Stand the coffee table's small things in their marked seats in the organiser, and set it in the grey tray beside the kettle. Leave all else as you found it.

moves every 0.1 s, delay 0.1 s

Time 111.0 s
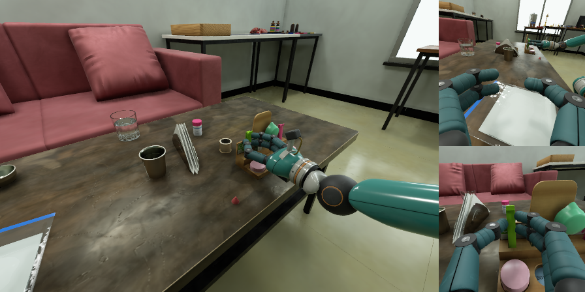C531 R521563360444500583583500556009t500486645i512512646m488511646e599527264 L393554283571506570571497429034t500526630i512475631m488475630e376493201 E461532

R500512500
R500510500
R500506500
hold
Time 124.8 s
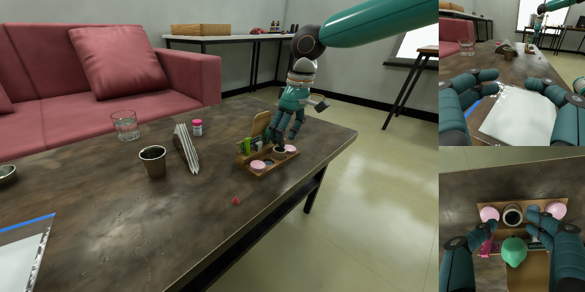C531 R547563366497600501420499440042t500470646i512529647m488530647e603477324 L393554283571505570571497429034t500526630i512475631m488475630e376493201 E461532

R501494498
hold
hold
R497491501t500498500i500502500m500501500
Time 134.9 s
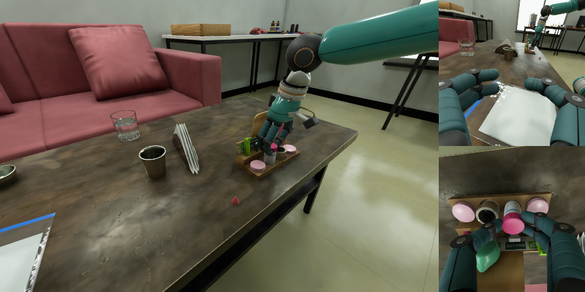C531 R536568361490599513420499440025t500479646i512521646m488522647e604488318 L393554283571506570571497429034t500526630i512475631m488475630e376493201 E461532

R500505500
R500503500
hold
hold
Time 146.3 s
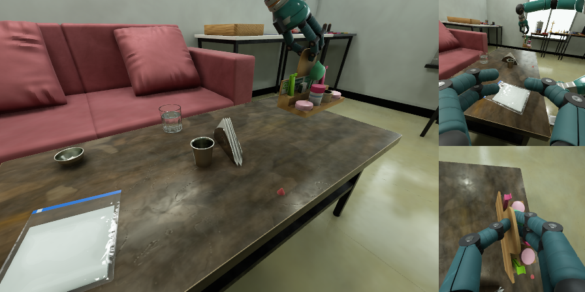C532 R559512389568572513545473415000t500491644i512508646m488506646e577449339 L383515260571506571571497429034t500526630i512475631m488475630e371460173 E461532

B506537531
B507538532
B507538532
B507539533
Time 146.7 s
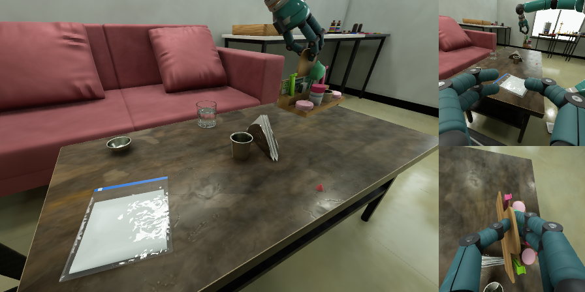C532 R558515391568572514546473415000t500491644i512508646m488506646e577452341 L383519260570506571571497430034t500526630i512475631m488475630e372463173 E461532

B506539533
B506538533
B507538533
B507538532
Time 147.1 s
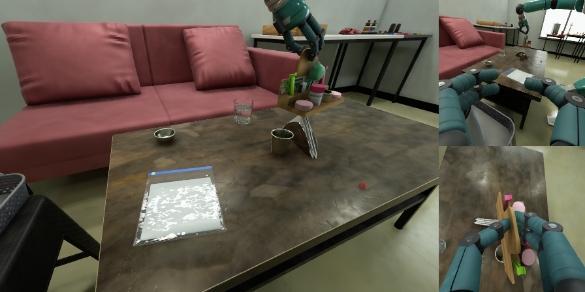C531 R562514392568572514546473415000t500491644i512508646m488506646e582452342 L388518261570506571571497430034t500526630i512475631m488475630e376463175 E461532

B507537531
B506536530
B506533528
B506531527
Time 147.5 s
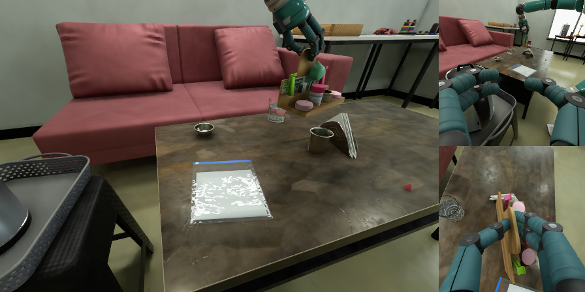C531 R553516390568572514546473415000t500491644i512508647m488506646e573453340 L379520258570506572572497430034t500526630i512475631m488475630e369465171 E461532

B505529525
B505527523
B504524520
B504521518
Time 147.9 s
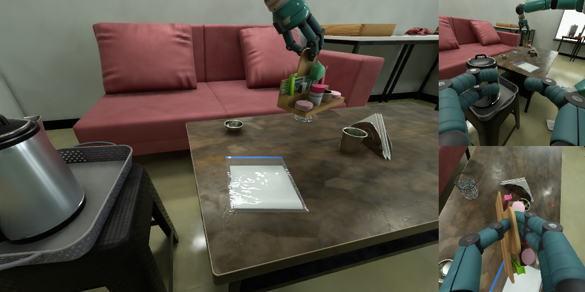C531 R558515389568572514546473415000t500491644i512508646m488506646e577452339 L383519259570506571571497430034t500526630i512475631m488475630e372463172 E461532

Rt500521488i500478488 B503517515
B503514512
B502511509
B502507506
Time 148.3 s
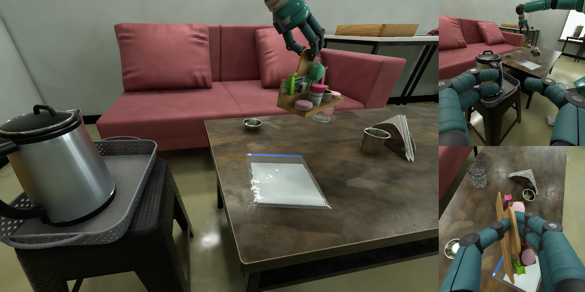C532 R558514389568572513544473414000t500491644i512508646m488506646e577451339 L382518261571506570570497429034t500526630i512475631m488475630e369463175 E461532

hold
B502502503
B507506508
B514511515
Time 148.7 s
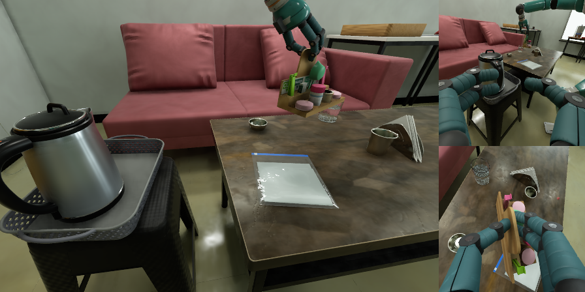C532 R560515391568573514546473415000t500491644i512508646m488506647e579452341 L385518261570506571571497430034t500526630i512475631m488475630e374463174 E461532

B522516522
B529522529
B535527536
B539530541
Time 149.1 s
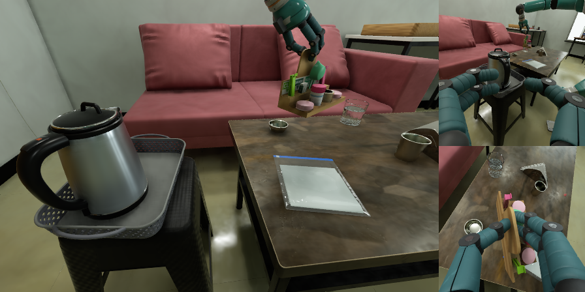C531 R559512392567573514546474415000t500491644i512508646m488506647e578449342 L385515260570506571572497430034t500526630i512475631m488475630e374460174 E461532

B542533544
B546536548
B548538550
B549539552
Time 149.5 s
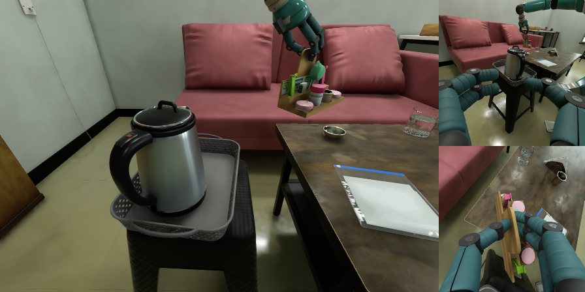C532 R553515392567573514547473416000t500491644i512508646m488506647e572453342 L380519259569506572572497431034t500526630i512475631m488475630e369464172 E461532

B549539552
B548538551
B545535548
B542533545
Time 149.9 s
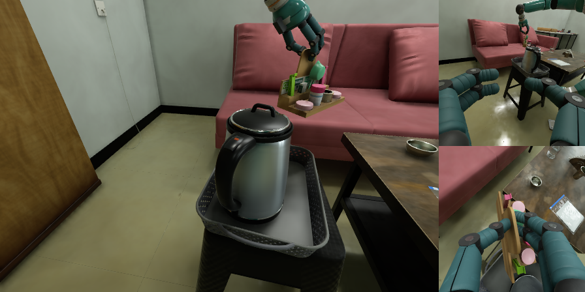C532 R555514392567572514547473416000t500491644i512508646m488506646e575451342 L382518259569506572572497431034t500526630i512475631m488475630e372462172 E461532

B539530540
B534526535
B528521530
B522517524
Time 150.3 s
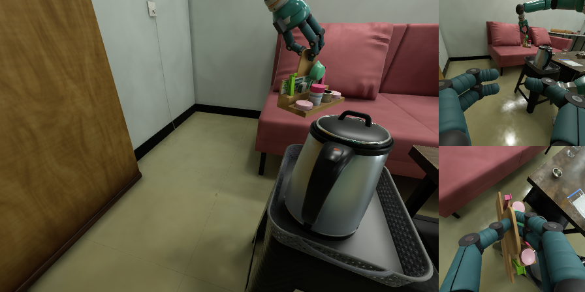C532 R558514390568572513545473415000t500491644i512508646m488506646e578451340 L383518261571506571571497429034t500526630i512475631m488475630e371463174 E461532

B516512516
B508506508
hold
hold
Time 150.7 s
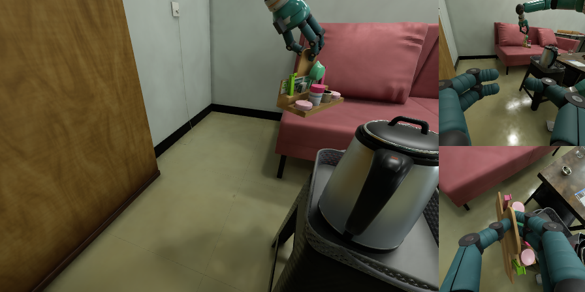C532 R560514389568572513545473415000t500491644i512508646m488506646e579452339 L384518261571506570570497429034t500526630i512475631m488475630e372463174 E461532

hold
Rt500521489i500478487
hold
hold
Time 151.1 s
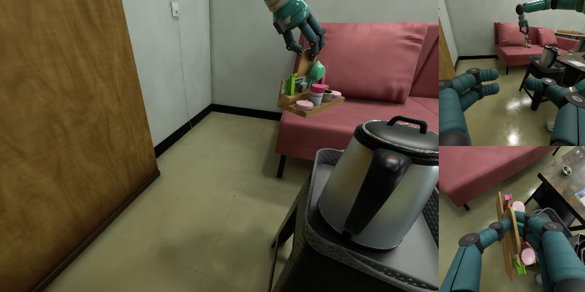C532 R559515392568572513545473415000t500491644i512508646m488506646e578452342 L384519262570506571571497430034t500526630i512475631m488475630e373463176 E461532

hold
R504497502500506500500
R510495505499511500500
R513497507499514500500
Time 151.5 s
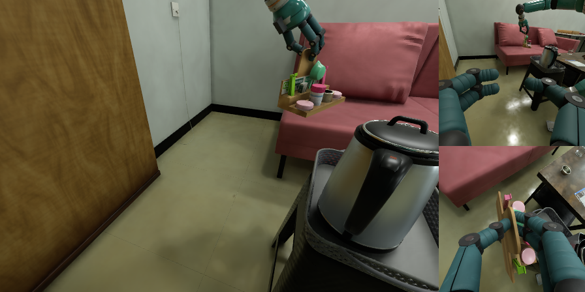C532 R560514392568573511542474413000t500491644i512508646m488506646e578452342 L384519262570506571571497430034t500526630i512475631m488475630e373463176 E461532

R514501507499516500500
R515505506499517500500
R514507505499517500500
R512508504500516500500
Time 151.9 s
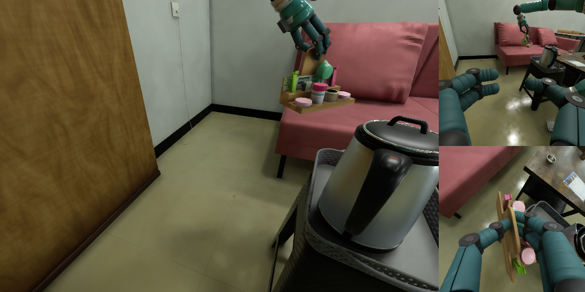C532 R566515395568573494521472406000t500491644i512508646m488506647e575455344 L384519262570506571571497430034t500526630i512475631m488475630e373463176 E461532

R511509502500516500500
R510510499499516501500
R509511497499517501500
R508512495499517500500
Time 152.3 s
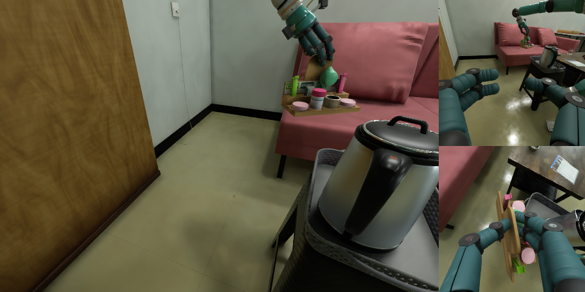C532 R571519396564573477498472404000t500491644i512508646m488506647e571459346 L384519262570506571571497430034t500526630i512475631m488475630e373463176 E461532

R506512493500516500500
R505512491500516500500
R504512488499517501500
R504513486499517501500m500479488
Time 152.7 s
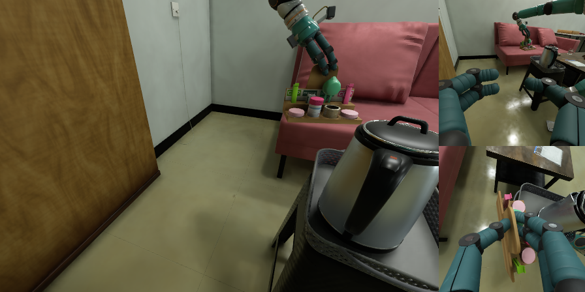C532 R574525392556573462474472408000t500491644i512508646m488506647e568464347 L384519262570506571571497430034t500526630i512475631m488475630e373463176 E461532

R504513483499516500500
R504513480499516500500
R504512479499516501500
R505509481499514501500
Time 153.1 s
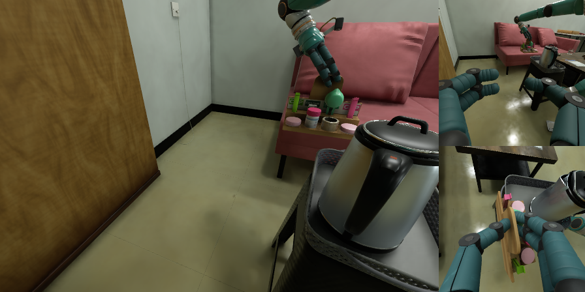C532 R576531385544573448452471417000t500491644i512508646m488506646e570467346 L384519262570506571571497430034t500526630i512475631m488475630e373463176 E461532

R505506485499510501500
R504503492
hold
hold
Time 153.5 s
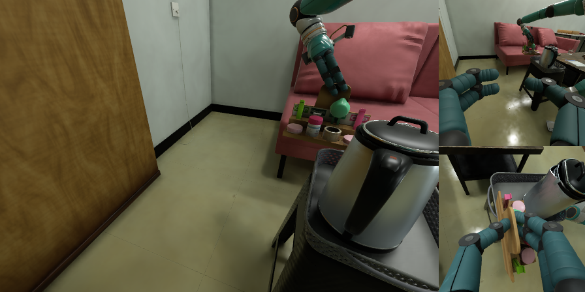C532 R578535378536573441440470426000t500491644i512508646m488506646e576467344 L384519262570506571571497430034t500526630i512475631m488475630e373463176 E461532

R499498500500501500500
hold
R500499500
R502500499e499496501
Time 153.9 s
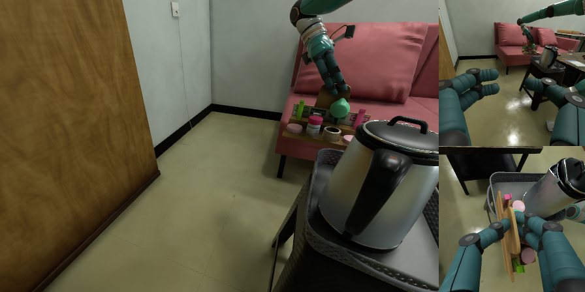C532 R578535378535573441440470426000t500491644i512508646m488506646e576467344 L384519262570506571571497430034t500526630i512475631m488475630e373463176 E461532

R508500493
R514500486
R520502480
R523502477500499501500
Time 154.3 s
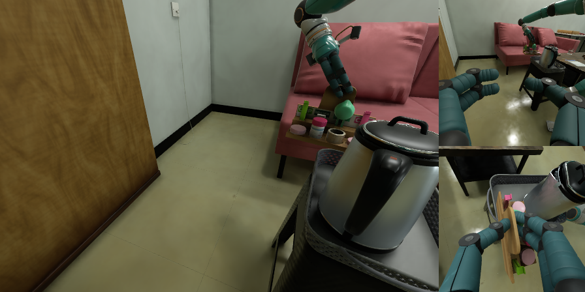C532 R582534373535573441439470426000t500491644i512508646m488506646e580462340 L385517260571506571571497429034t500526630i512475631m488475630e373462174 E461532

R524501476
R524501477
R523502477500500501500
R523502477501500501500
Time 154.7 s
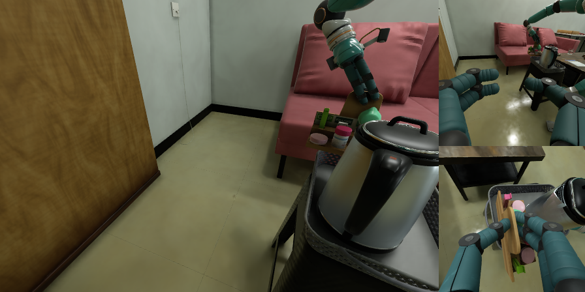C532 R592535362535573442440470426000t500491644i512508646m488506646e589454334 L385517260571506571571497429034t500526630i512475631m488475630e373462174 E461532

R521502479
R518502483
R511506489t500520490
R506509495
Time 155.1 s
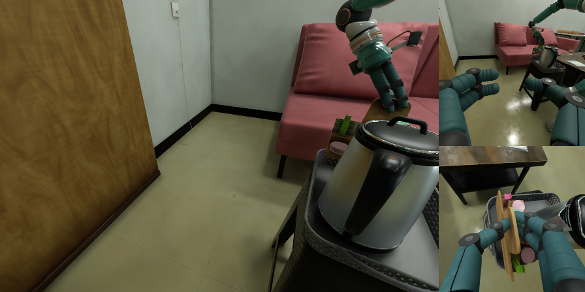C532 R601536353535574442441470425000t500491644i512508646m488506646e594447329 L385517260571506571571497429034t500526630i512475631m488475630e373462174 E461532

R502511499
R500512500
R499513500
R500514500
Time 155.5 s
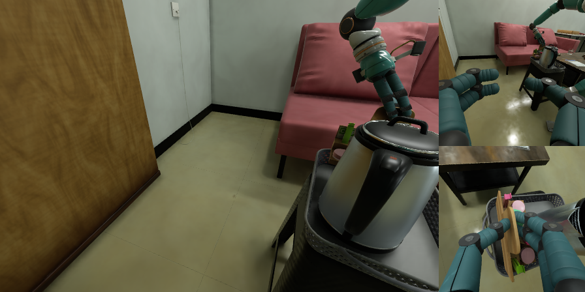C532 R603541352534574442440470426000t500491645i512508646m488506646e594449330 L385517260571506571571497429034t500526630i512475631m488475630e373462174 E461532

R500515501
R499518500
R500517500
R500515500
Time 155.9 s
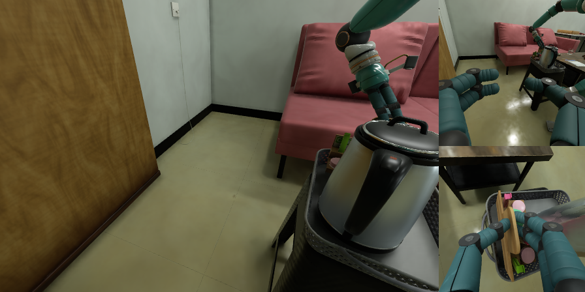C532 R603549352534574442440470426000t500491645i512508646m488506646e593454332 L385517260571506571571497429034t500526630i512475631m488475630e373462174 E461532

R500511500
R499508500
R500505500
R500505500
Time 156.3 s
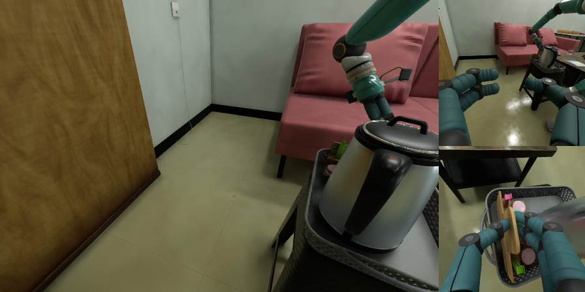C532 R603554352534574442440470426000t500491645i512508646m488506646e592458333 L385517260571506571571497429034t500526630i512475631m488475630e373462174 E461532

R500505500
R500505500
hold
hold
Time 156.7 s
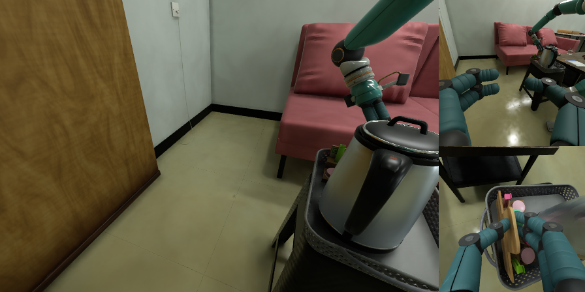C532 R603557352534574442440470426000t500491645i512508646m488506646e591460333 L385517260571506571571497429034t500526630i512475631m488475630e373462174 E461532

hold
R500502501
R500503501
R499503500
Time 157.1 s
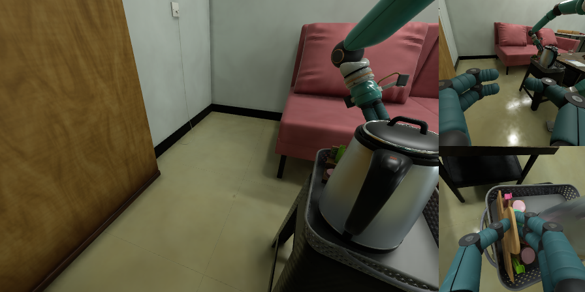C532 R603557352535574442440470426000t500491645i512508646m488506646e591461334 L385517260571506571571497429034t500526630i512475631m488475630e373462174 E461532

hold
hold
hold
R499504500500500500500t500510496i500488495m500489495
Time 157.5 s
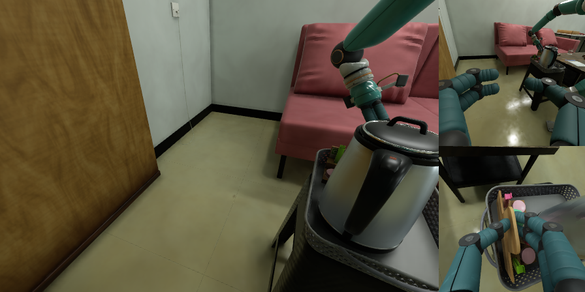C532 R599555350534574442440470426000t500491645i512508646m488506646e587459331 L380515260571506570570497429034t500526630i512475631m488475630e368460174 E461532

Rt500501500i500499500m500499500
Rt500498500i500501500m500501500
Rt500497500i500502500m500502500
Rt500496500i500503499m500503499
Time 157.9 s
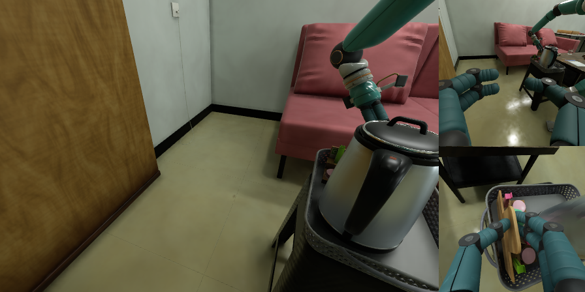C532 R599555350534574442440470426002t500490645i512510647m488508647e587459332 L381515260571506570570497429034t500526630i512475631m488475630e368460174 E461532

Rt500492500i500507499m500510499
Rt500492500i500508499m500511499
Ri500507500m500508500
Ri500504501
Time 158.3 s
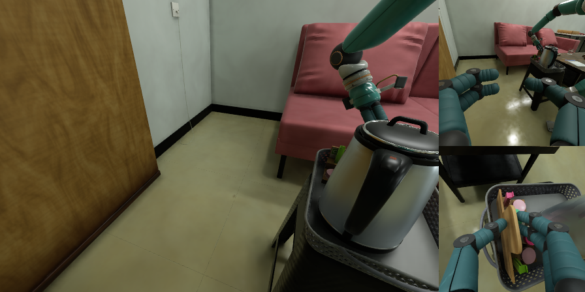C532 R603558352535574442440470426016t500483645i512515646m488515646e591462334 L385517260571506571571497429034t500526630i512475631m488475630e373462174 E461532

hold
R498495501
R494486504
R489478507t500491501i500509500m500510501
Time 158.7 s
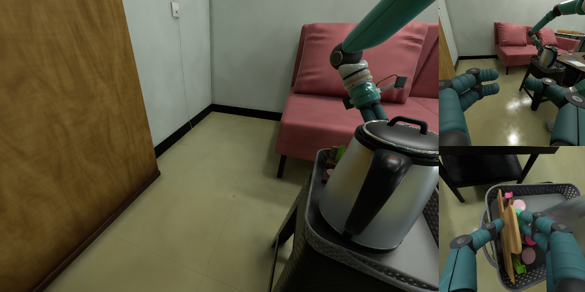C532 R602557352535574442440470426022t500480645i512519647m488518646e591461334 L385517260571506571571497429034t500526630i512475631m488475630e373462174 E461532

R486474508t500483501i500517500m500518501
R484469509t500482500i500517500m500518500
R481463511t500488500
R479460512
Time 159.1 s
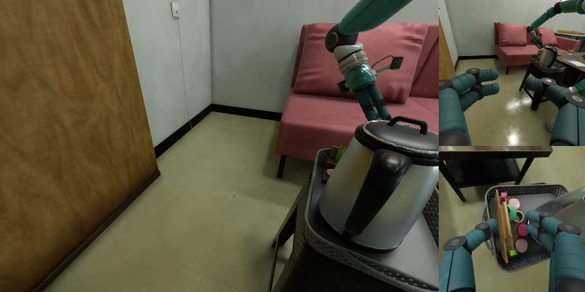C532 R597546356535574443440470425049t500466646i512532647m488532647e591456333 L385517260571506571571497429034t500526630i512475631m488475630e373462174 E461532

R479460512
R483466510
R488476508
R493486505
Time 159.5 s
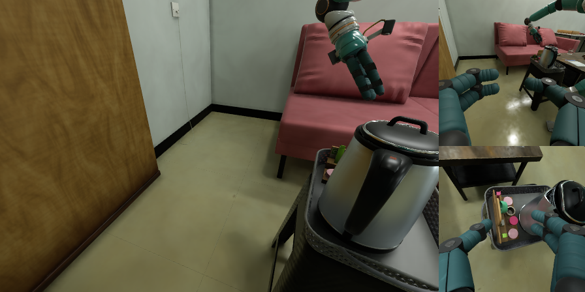C532 R588529361535574443440470425059t500461646i512537647m488538647e591451333 L385517260571506571571497429034t500526630i512475631m488475630e373462174 E461532

hold
R499499500
hold
hold
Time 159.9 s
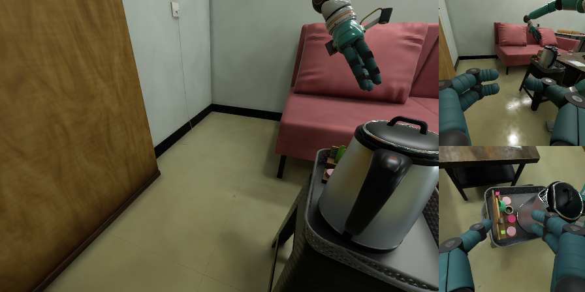C532 R586526362535574442440470426059t500461646i512537647m488538647e591450333 L385517260571506571571497429034t500526630i512475631m488475630e373462174 E461532

hold
hold
hold
hold
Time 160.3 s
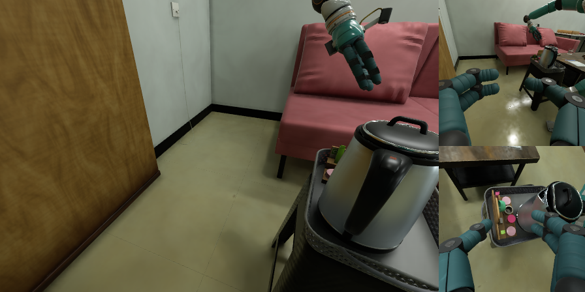C532 R586526362535574442440470426059t500461646i512537647m488538647e591450333 L385517260571506571571497429034t500526630i512475631m488475630e373462174 E461532

hold
hold
hold
hold
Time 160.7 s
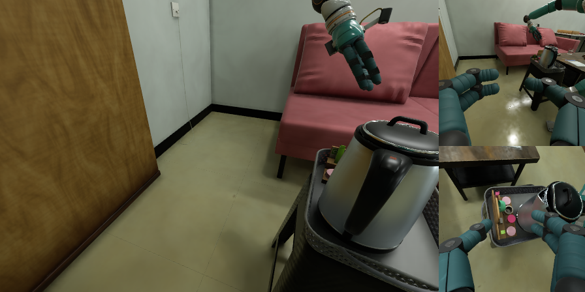C532 R586526362535574442440470426059t500461646i512537647m488538647e591450333 L385517260571506571571497429034t500526630i512475631m488475630e373462174 E461532

done
